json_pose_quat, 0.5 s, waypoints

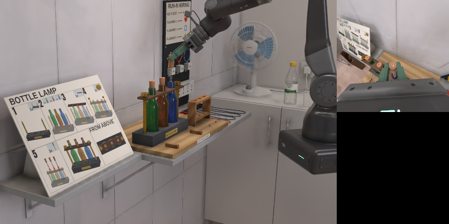R 544 -283 309, 76 -13 -64, -18 -98 -1, 19. Camera 1042 1489 586, -26 -93 -26, -97 26 2
{"arm": {"position": [0.544, -0.283, 0.309], "rotation": [0.035, 0.901, -0.084, 0.424], "gripper": 0.019}}

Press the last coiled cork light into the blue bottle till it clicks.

{"arm": {"position": [0.544, -0.284, 0.248], "gripper": 0.000}}
